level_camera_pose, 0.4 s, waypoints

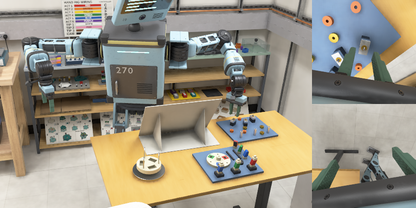R -548 850 1651, -1 100 0, -55 -1 84, 110. L 489 981 1845, 0 100 0, -75 0 66, 34. Base. Camera 1074, 1 45 89, 100 -2 0
R363712663499600500445499584110 L622745711500600500425500566034 B500500500

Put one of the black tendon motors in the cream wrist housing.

L622757712501600500424501565034
